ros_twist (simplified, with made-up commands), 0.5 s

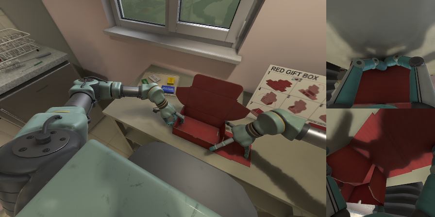R 435 -132 29, -8 31 -95, -93 -37 -4, 142, tips 0 -109 127, 96 55 128, -94 55 130. L 441 129 7, 4 -57 -82, 85 44 -27, 20, tips 0 18 131, -2 5 128, -26 -15 132. Base. Head 27 52. Camera 90 35 596, 55 29 -79, 46 -89 0

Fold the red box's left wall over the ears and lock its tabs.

right_twist: {linear: {x: -0.001, y: 0.000, z: 0.000}, angular: {x: 0.00, y: 0.00, z: 0.00}}
right_gripper: {position: 0.142}
right_thumb: {thumb_x: 0.000, thumb_y: 0.000, thumb_z: 0.000}
right_index: {index_x: 0.000, index_y: 0.000, index_z: 0.000}
right_middle: {middle_x: -0.001, middle_y: 0.000, middle_z: -0.001}
left_twist: {linear: {x: 0.000, y: 0.000, z: 0.000}, angular: {x: 0.00, y: 0.00, z: 0.00}}
left_gripper: {position: 0.005}
left_thumb: {thumb_x: 0.000, thumb_y: 0.000, thumb_z: 0.000}
left_index: {index_x: 0.000, index_y: 0.000, index_z: 0.000}
left_middle: {middle_x: 0.001, middle_y: 0.000, middle_z: -0.001}
cmd_vel: {linear: {x: 0.000, y: 0.000}, angular: {z: 0.000}}
head: {pan: 0.00, tilt: 0.00}
